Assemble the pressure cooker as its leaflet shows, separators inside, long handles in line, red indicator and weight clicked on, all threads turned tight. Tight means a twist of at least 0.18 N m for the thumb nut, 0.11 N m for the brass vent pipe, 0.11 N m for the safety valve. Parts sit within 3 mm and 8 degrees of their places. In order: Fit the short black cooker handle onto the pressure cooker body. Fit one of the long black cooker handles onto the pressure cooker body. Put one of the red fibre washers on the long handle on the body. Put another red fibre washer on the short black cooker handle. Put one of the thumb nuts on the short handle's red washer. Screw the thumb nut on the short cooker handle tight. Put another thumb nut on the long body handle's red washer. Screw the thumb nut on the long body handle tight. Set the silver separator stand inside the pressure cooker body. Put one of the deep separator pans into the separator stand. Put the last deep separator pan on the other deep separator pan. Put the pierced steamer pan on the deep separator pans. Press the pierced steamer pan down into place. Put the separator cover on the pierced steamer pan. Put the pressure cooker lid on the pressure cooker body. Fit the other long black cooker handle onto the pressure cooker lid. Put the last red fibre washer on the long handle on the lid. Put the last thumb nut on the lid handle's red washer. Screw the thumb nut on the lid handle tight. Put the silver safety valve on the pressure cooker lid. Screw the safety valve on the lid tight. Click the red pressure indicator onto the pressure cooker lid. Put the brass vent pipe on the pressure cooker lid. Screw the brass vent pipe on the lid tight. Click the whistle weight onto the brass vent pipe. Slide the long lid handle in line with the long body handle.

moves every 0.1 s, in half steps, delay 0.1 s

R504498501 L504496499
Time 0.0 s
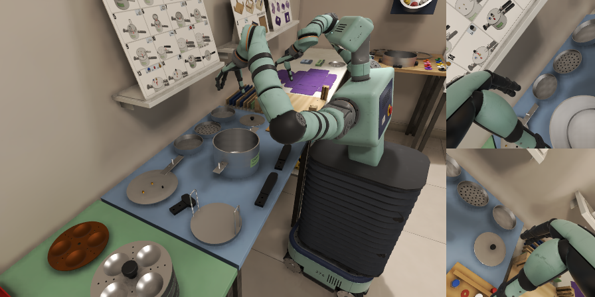C535 R561606538500600500422500563080t513490603i518589604m503590605e624559584 L502589467500600500578500437081t513510603i518411604m503410605e536588394

R506498508
R511498522500502500500
R521498545500506500500
R530502571500510500500
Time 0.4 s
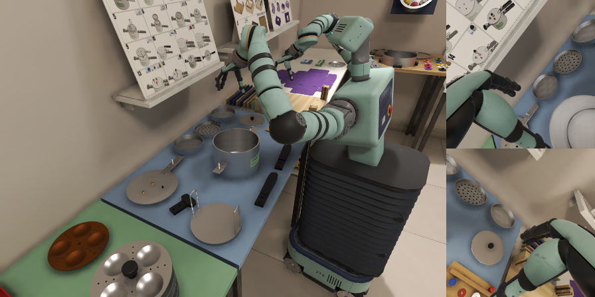C535 R564606545500600500424500565080t513490603i518589604m503590605e628560588 L502589467500600500578500437081t513510603i518411604m503410605e536588394

R536506587500512500500
R539510594500512500500
R539512594500512500500
R539514594500512500500
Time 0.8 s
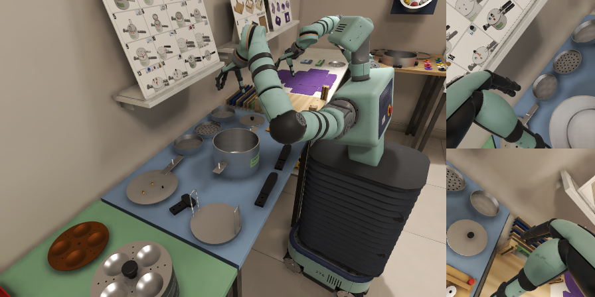C535 R572609566499600499430500572080t513490603i518589604m503590605e644564598 L502589467500600500578500437081t513510603i518411604m503410605e536588394

R539518594502512499500
R539518592502512499500
R537520591500512500500
R537520593500514500500
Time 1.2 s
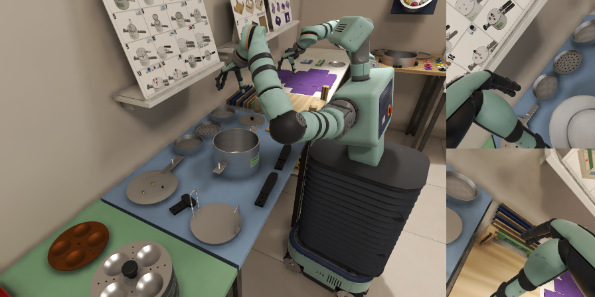C535 R579613584500600499436500577080t513490603i518589604m503590605e660571604 L502589467500600500578500437081t513510603i518411604m503410605e536588394

R537520593502514501500
R537520591502512501500
R539518592500512500500
R539516594500512500500
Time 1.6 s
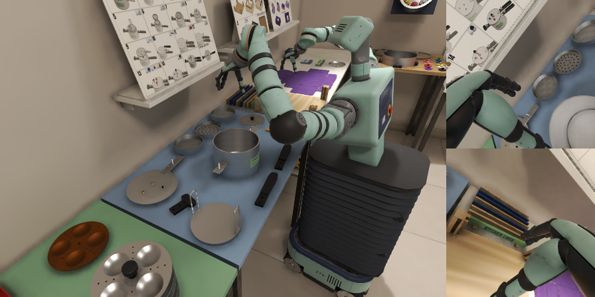C535 R587618605499600499444500583080t513490603i518589604m503590605e673578605 L502589467500600500578500437081t513510603i518411604m503410605e536588394

R537516593502512499500
R537514593502514499500
R536508589502512501500
R533504582502510501500
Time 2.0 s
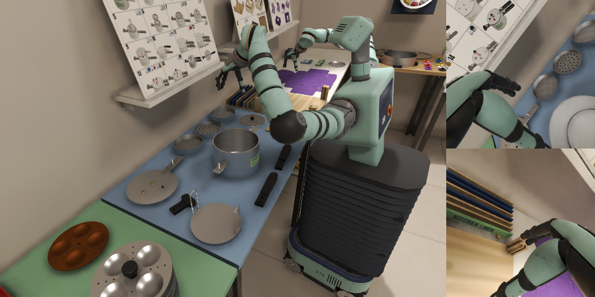C535 R595622629500600500453500588080t513490603i518589604m503590605e681582605 L502589467500600500578500437081t513510603i518411604m503410605e536588394

R526502563502508501500
R518498540502506501500 L502498499
R511498522
R504496507500502500500
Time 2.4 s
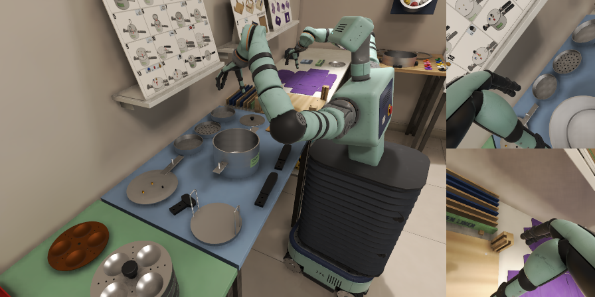C535 R599622637500600500456500590080t513490603i518589604m503590605e683583604 L502589467500600500578500437081t513510603i518411604m503410605e536588394

R501496498
hold
hold
hold
hold
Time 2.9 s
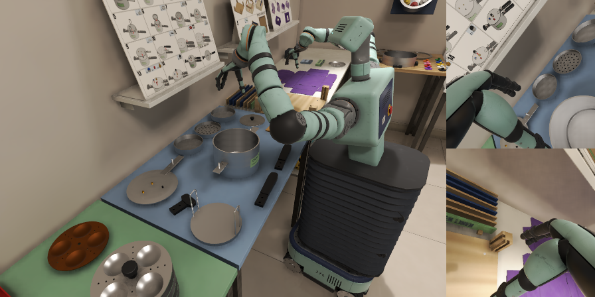C535 R599622637500600500456500590080t513490603i518589604m503590605e683583604 L502589467500600500578500437081t513510603i518411604m503410605e536588394

R502494499
hold
hold
hold
B499502499
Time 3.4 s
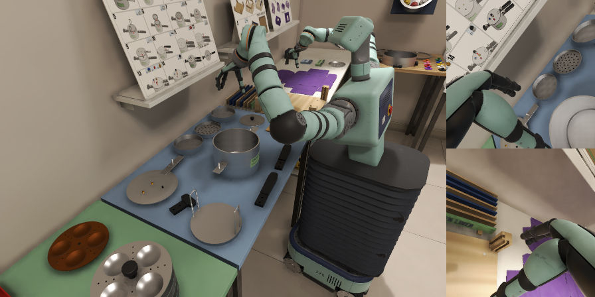C535 R599622637500600500456500590080t513490603i518589604m503590605e683583604 L502589467500600500578500437081t513510603i518411604m503410605e536588394

B496508497
B492515495
R501492490 B487522492
B483530489
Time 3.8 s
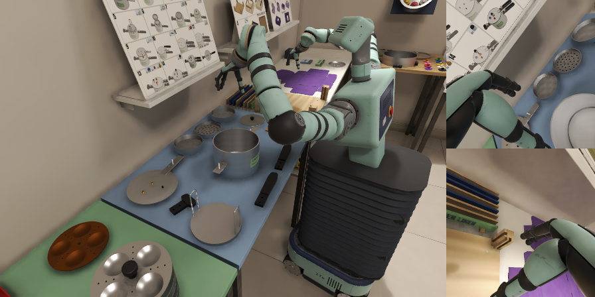C535 R600622631500600499458501591080t513490603i518589604m503590605e684583597 L501589463500600500577500436081t513510603i518411604m503410605e533589389

B480537487
B478542485
B475547482
B472552481
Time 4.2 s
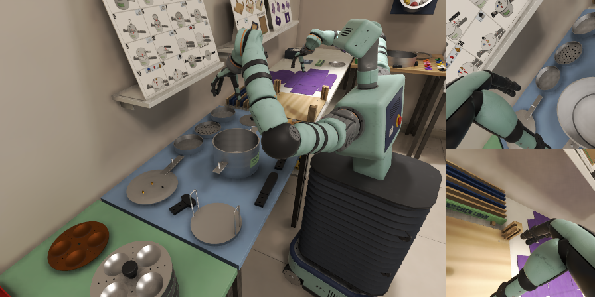C535 R603622612500600500462500593080t513490603i518589604m503590605e686583574 L496589449500600500574500432081t513510603i518411604m503410605e525588374

B470556480
B469558479
B468560478
B468561478
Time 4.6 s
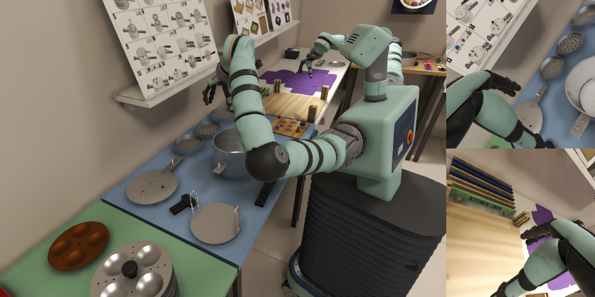C535 R607622585500600500468500595080t513490603i518589604m503590605e686583543 L489589429500600500569500428081t513510603i518411604m503410605e513588353

B468561478
B468559478
B469557479
B471554481
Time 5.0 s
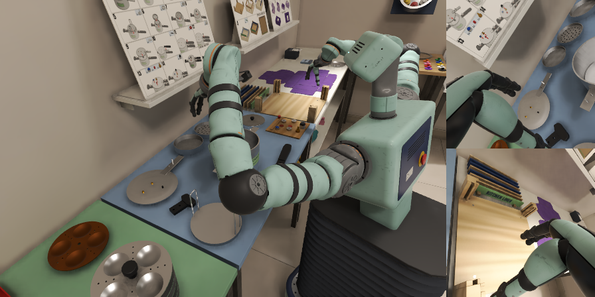C535 R608622555500600500475500597080t513490603i518589604m503590605e684583510 L479589408500600500564500423081t513510603i518411604m503410605e499588333

B474550482
B476544484
B479539486
B482533488
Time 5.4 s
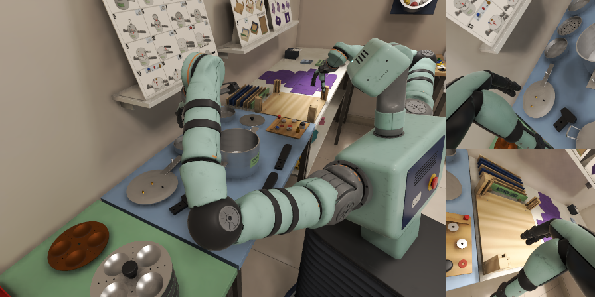C535 R607622537500600500479500598080t513490603i518589604m503590605e681583486 L472589396501600500560500420081t513510603i518411604m503410605e487588318

B486526490
B490519493
B494511496
B497504498
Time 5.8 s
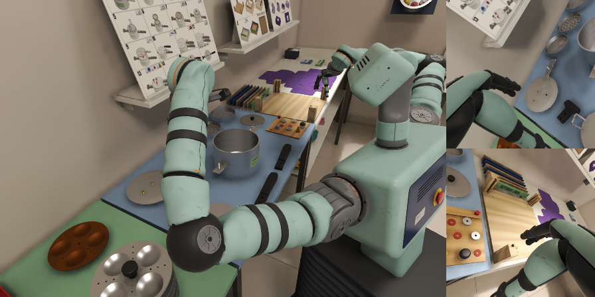C535 R606621528500600500482500598080t513490603i518589604m503590605e680583475 L468589390501600500558500419081t513510603i518411604m503410605e482588311

hold
hold
hold
hold
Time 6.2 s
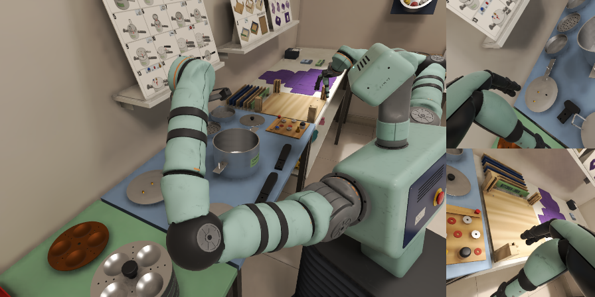C535 R607622528500600500482500598080t513490603i518589604m503590605e680583474 L469589391500600500558500419081t513510603i518411604m503410605e482588311

hold
L498498499502500501500
L495496505503500503500
L489494511507502506500
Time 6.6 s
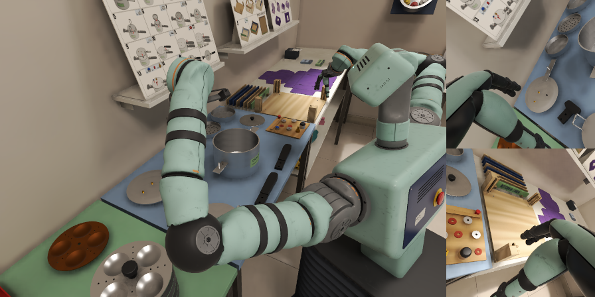C535 R607622528500600500482500598080t513490603i518589604m503590605e680583474 L468589391499600501558501419081t513510603i518411604m503410605e482588311

L481494517512502508500
L471492521518502511500
L465488528520504516500e488522507
L459484536525506523500
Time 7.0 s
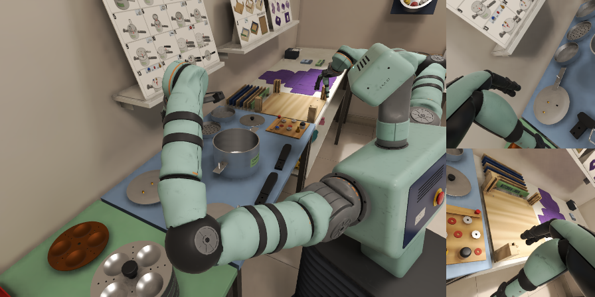C535 R607622528500600500482500598080t513490603i518589604m503590605e680583474 L461587397491599513556516418081t513510603i518411604m503410605e480591312

L452480545527508528500
L449474548527510537500e486524513
L450466555529514545500e480534521
L453458564531518554500e480528526
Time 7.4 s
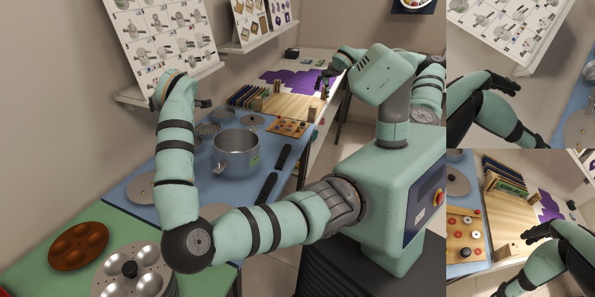C535 R607622528500600500482500598080t513490603i518589604m503590605e680583474 L448581411464586537537549421081t513510603i518411604m503410605e477595315

L462448570530520564500e479530532
L477440577527522576500e476530541
L499432585526524586500e477526547
L527426588523528598500e479520552
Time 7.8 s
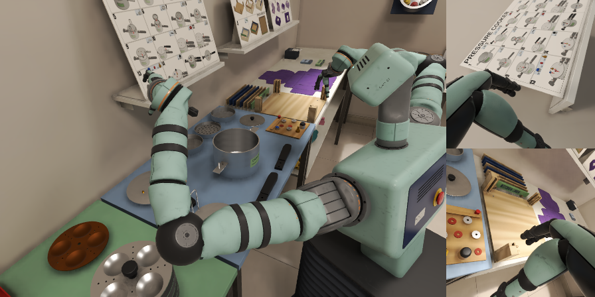C535 R607622528500600500482500598080t513490603i518589604m503590605e680583474 L442568427436553556495570429081t513511603i518411604m503410605e473600323

L542428588516526614500e480508557
L538438579505516632500e486496552
L539450569498506645500e489484549
L551466562495502652500
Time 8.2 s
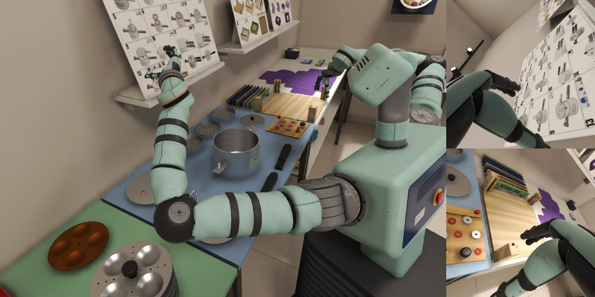C535 R607622528500600500482500598080t513490603i518589604m503590605e680583474 L450553445428480566431532435081t513511603i518411604m503410605e470598334

L569486558496504659500
Re495500503 L585510554497508661500e500468544
L607536550498518657500e504464547
L627558543493532645500e506464547
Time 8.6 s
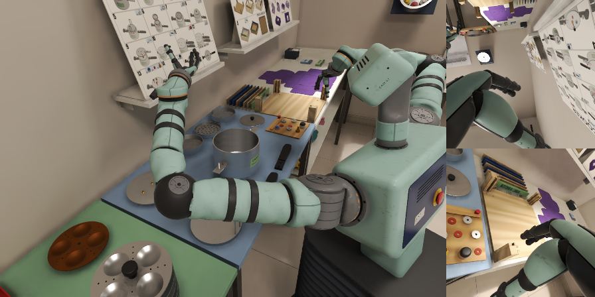C535 R607622528500600500482500598080t513490603i518589604m503590605e680583474 L471554458495429570443445439081t513511603i518411604m503410605e470591343

L630578534487538631500e508464546
L614596521481540623500e511460549
L585606509476542618500e515460544
L551608495473540613500e519454545
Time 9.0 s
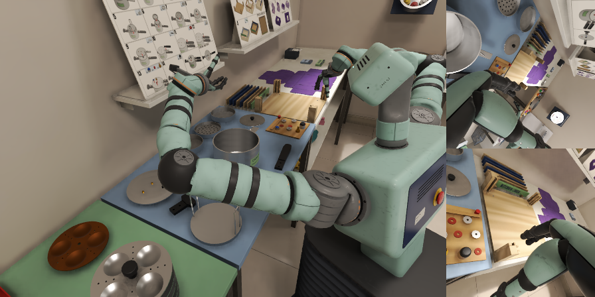C535 R607622528500600500482500598080t513490603i518589604m503590605e680583474 L499580463575482563511409461081t513511603i518411604m503410605e473583352

L518604486468536607500
L488590476464530600500
L465572470464524594500
L447550465463518587500
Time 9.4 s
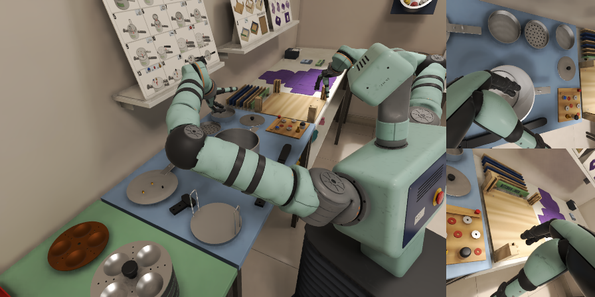C535 R607622528500600500482500598080t513490603i518589604m503590605e680583474 L496599458577547544561425473081t513511603i518411604m503410605e477573358

L438528462463514581500
L434510461463508573500
L434494461466502563500
L440480463470500556500e523472515
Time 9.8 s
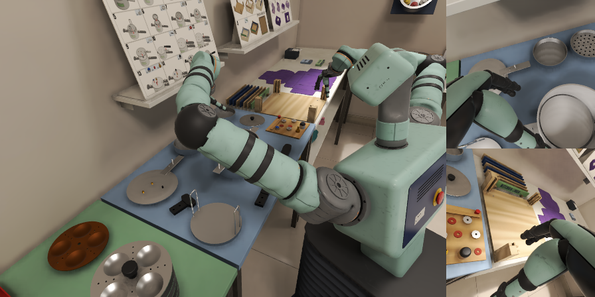C535 R607622528500600500482500598080t513490603i518589604m503590605e680583474 L478604448536592518593466484081t513511603i518411604m503410605e483564361

L447472465476498549500e520476512
L455470469480496542500e520476510
L464470473482494535500e518480511
L473474478486494527500e514486510
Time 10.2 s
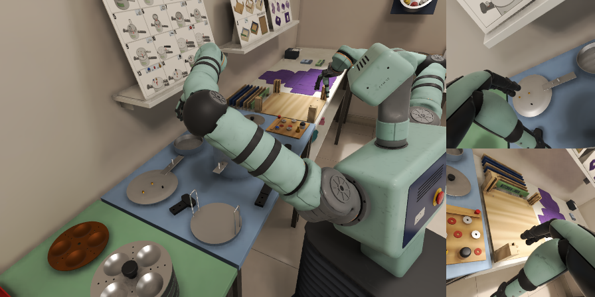C535 R607622528500600500482500598080t513490603i518589604m503590605e680583474 L468599442510599505599491490081t513510603i518411604m503410605e487559362

L482478483491496518500e511490507
L489486489495498511500e507496506
L495492495e502500507
L501496498499500502500
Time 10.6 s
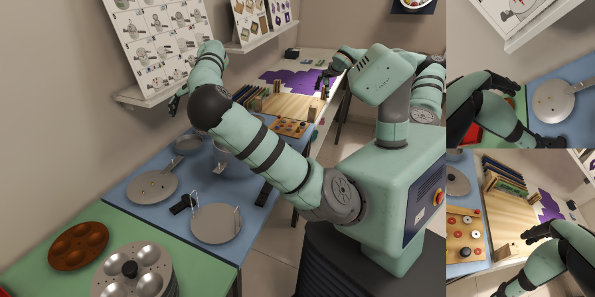C535 R607622528500600500482500598080t513490603i518589604m503590605e680583474 L465596440500600500600500492081t513510603i518411604m503410605e489557362

hold
L501498496
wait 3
L501496496
L502494494
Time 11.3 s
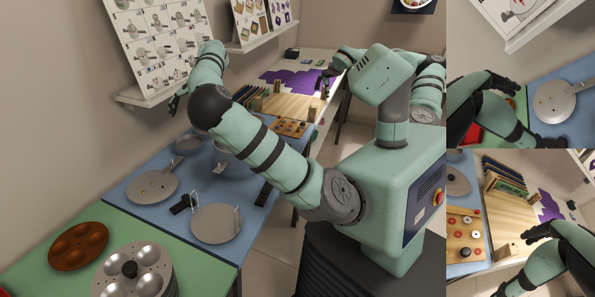C535 R607622528500600500482500598080t513490603i518589604m503590605e680583474 L465596440500600500600500492081t513510603i518411604m503410605e489557362

hold
hold
L499498496500498500500m500501500
L495502488500490500500t500494501i500506501m500506500
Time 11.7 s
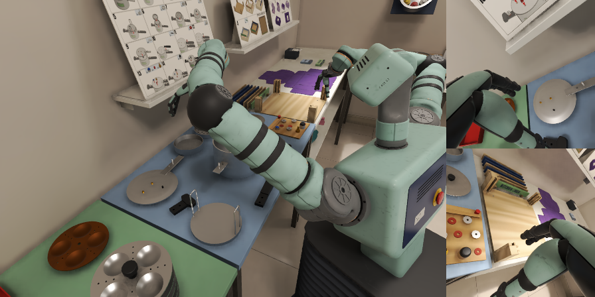C535 R607622528500600500482500598080t513490603i518589604m503590605e680583474 L465596439500600500600500493081t513510603i518411604m503410605e489557362

L491506481500480500500t500489501i500511501m500512500
L487520472500462500500t500489501i500512501m500512500
L483538462500446500500t500487500i500512500m500512500
L482548462500438500500t500497500i500500499m500501500
